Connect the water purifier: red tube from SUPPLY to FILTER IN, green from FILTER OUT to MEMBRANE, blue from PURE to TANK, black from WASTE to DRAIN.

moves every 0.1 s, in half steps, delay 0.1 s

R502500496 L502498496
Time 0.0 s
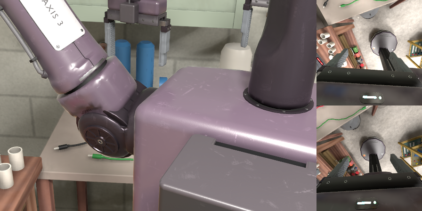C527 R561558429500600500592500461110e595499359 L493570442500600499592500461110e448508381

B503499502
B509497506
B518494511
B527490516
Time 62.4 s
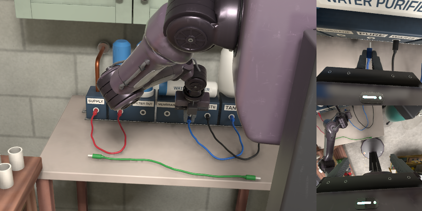C527 R575528488500600500599500486110e626470429 L536662547501591542600500498013e483593459

hold
L503498506498502500500
L505498514496502498500
L504496520
L502496522
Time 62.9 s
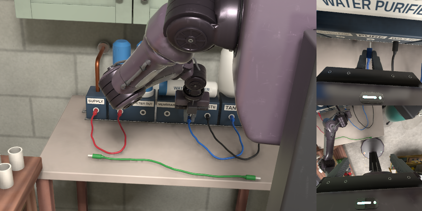C527 R575528488500600500599500486110e626470429 L536662549501591541600500497013e485593460

L502496520
L502496520502500502500
L502496524504500500500
L502494526506500499500
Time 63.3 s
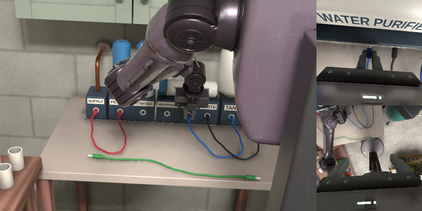C527 R575528488500600500599500486110e626470429 L536662552501592540600500497013e488593463

L503494530
L503494534508498499500
hold
L502494524
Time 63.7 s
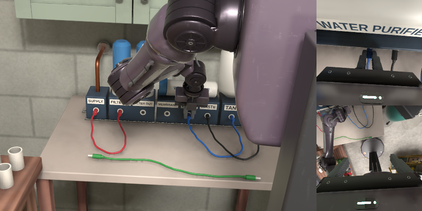C527 R575528487500600500599500486110e626470429 L536662554501592540600501496013e490592464

L503494510504498498500
L501496494502498498500
L503496490502500498500
hold
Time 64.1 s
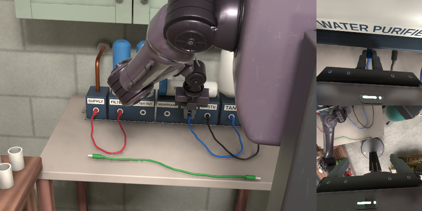C527 R575529488500600499599500486110e625470429 L536662554501592540600500498013e489593464

hold
hold
L503496492500502500515
hold
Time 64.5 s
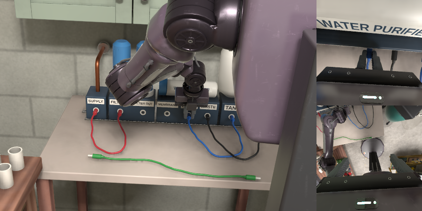C527 R575528488500600499599500486110e626470429 L536662554501592540600500498013e488593463

L503496492
hold
hold
hold
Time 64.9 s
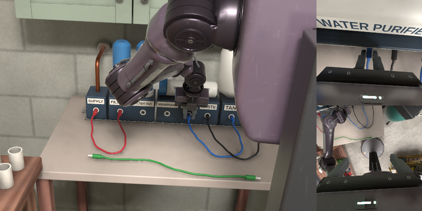C527 R575528488500600499599500486110e626470429 L537662553502592540600500497025e488593463

L500496498
L501486492500504500500
L504474480500512500500
L511462461500522500500
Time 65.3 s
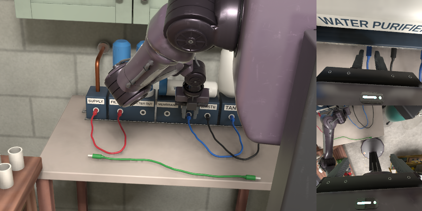C527 R575528488500600500599500486110e626470429 L537661553502592540600500496028e487593462

L517458446502530500500
L526470437502536500500
L534484437500538502500e475490486
L539494438500538500500
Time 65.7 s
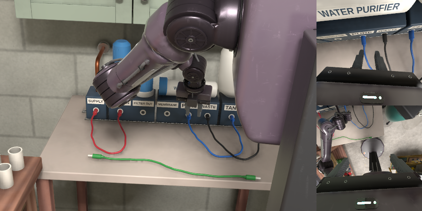C527 R575528488500600500599500486110e626470429 L540653542511591540597500474028e480592458

L539500440500536500500
L541502438500536500500
L540500436500538500500
L538498436500538500500
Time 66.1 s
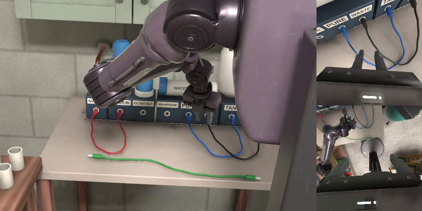C527 R575528488500600499599500486110e626470429 L548653529521591535585500448028e476590454

L538500436500538500500
L540500436500538500500
L539500438500536500500
L538500436500536500500
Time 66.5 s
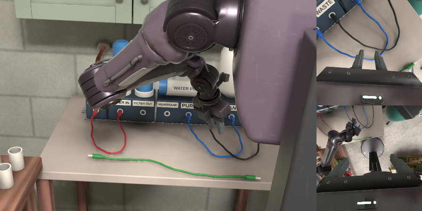C527 R575528488500600500599500486110e626470429 L557653515531591528567500425028e474590452

L538500434500538500500
L538500434500538498500
L538500436500536498500
L538500434500538500500
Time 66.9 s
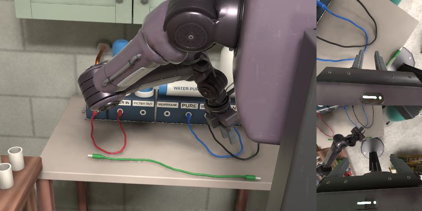C527 R575528488500600500599500486110e626470429 L565653501538591518543500410028e474591451

L538500436500538500500
L537504438500536500500
L533508443500536500500
L526520451500536500500
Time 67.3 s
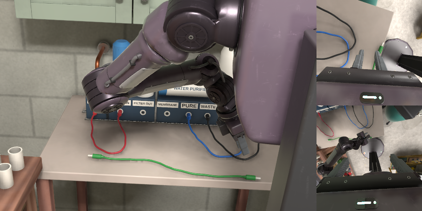C527 R575528488500600500599500486110e626470429 L573654487542591507516500401028e476592451

L519530464500534500500
L510532479500526500500
L505526491500516500500
L502512496
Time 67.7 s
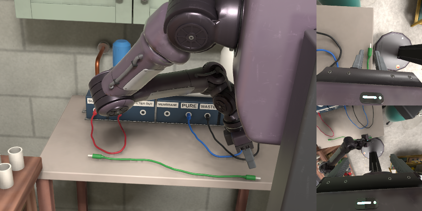C527 R575528488500600500599500486110e626470429 L577659479542591497492500400028e479594452

L500502498500502500500
hold
hold
L502508498
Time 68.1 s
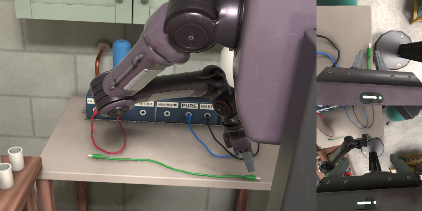C527 R575528488500600500599500486110e626470429 L577661479542591495487500401028e480595452

L502520498500498500500
L502530496
L502536496500498500500
L502532496500498498500
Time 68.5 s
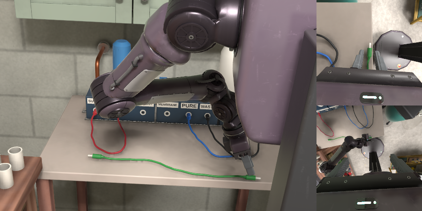C527 R575528488500600500599500486110e626470429 L577665479542591495488500401028e480596451

L502522496
L500512496
hold
hold
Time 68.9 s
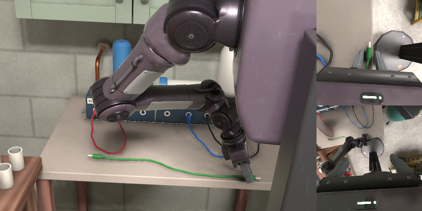C527 R575528488500600500599500486110e626470429 L577671478543590495489500401028e480597449

L502498500500500500472
hold
L502498498
hold
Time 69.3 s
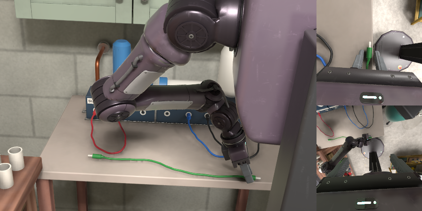C527 R575528488500600500599500486110e626470429 L577671478543590495489500401028e480597449

hold
hold
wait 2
L502496498
L502484500500496500500
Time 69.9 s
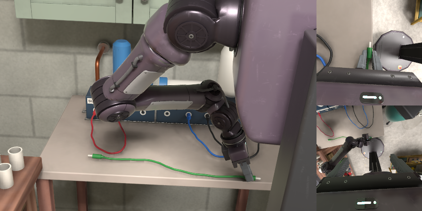C527 R575528488500600500599500486110e626470429 L577671478543590495489500401013e480597449

L500466502500490500500
L493446509500480502500
L484434522500470502500
L469450537500466500500
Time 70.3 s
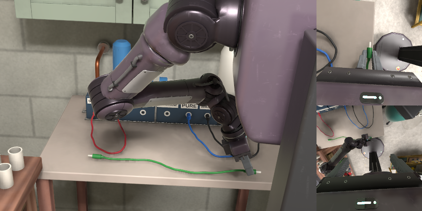C527 R575528488500600500599500486110e626470429 L576664480543590499497500400013e478595449

L456474550500464500500
L451490559500462500500
L449496563500462500500
L447498563500462500500
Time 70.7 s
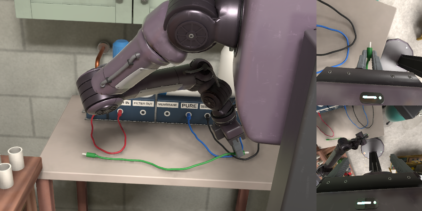C527 R575528488500600500599500486110e626470429 L569657489542590509521500402013e472591448

L445498563502462502500
L445498561502462502500
L445498561500464500500
L445498561500464500500
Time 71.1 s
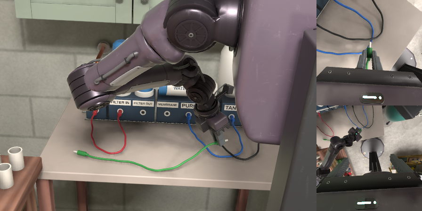C527 R575528488500600499599500486110e626470429 L555656505537590522552500415013e468588446

L445498561500462502500
L445498561500462502500
L447498561502462500500
L445498559502462500500
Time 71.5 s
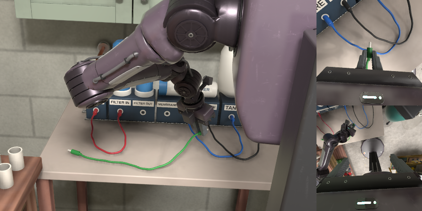C527 R575528488500600500599500486110e626470429 L542656519529591531574500433013e467587446

L445498559500464502500e506496518
L445496561500464500500
L445496559500462500500
L447500557500462502500
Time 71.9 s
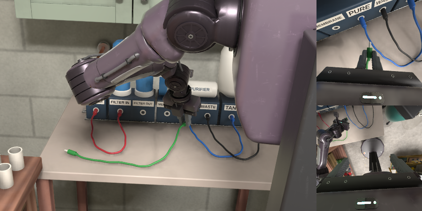C527 R575528488500600500599500486110e626470429 L530656533519591538590500456013e468586449

L451504553500462502500
L459510540500464500500
L470518527500466500500
L483520514500476502500
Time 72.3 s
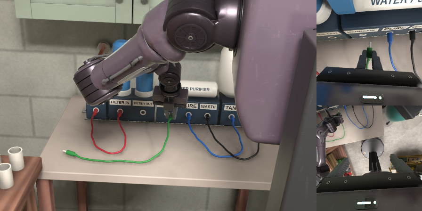C527 R575528488500600500599500486110e626470429 L520658544508591541598500481013e472588452

L496516502502484502500
L500508496502492500500
hold
L502496498500500500500
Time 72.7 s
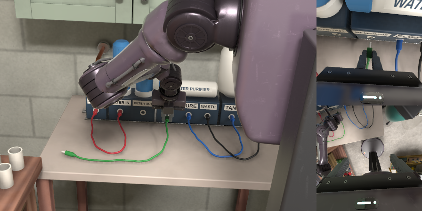C527 R575528488500600500599500486110e626470429 L517662547501591542600500498013e474590453

hold
L502498500
L503498508
L503496514
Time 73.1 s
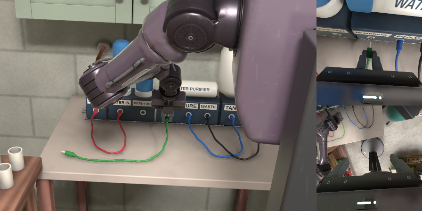C527 R575528488500600500599500486110e626470429 L517662548501591542600500498013e474590453

L504496518
L502496522502500500500
L502496522
L502496522504500500500
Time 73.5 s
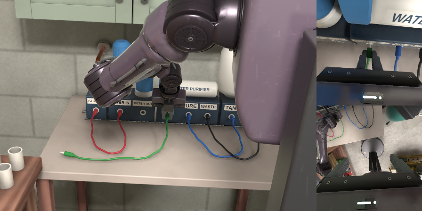C527 R575528488500600500599500486110e626470429 L517662552501591542600500498013e477590455

L502496524
L502494526506500499500
L501494532
L501494536508498499500
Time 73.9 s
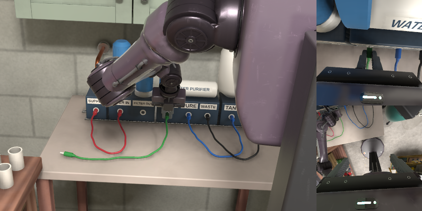C527 R575528487500600500599500487110e626470429 L517662554501591542600500497013e478590457

hold
L502494526
L501494510504498498500
L501496494502498498500
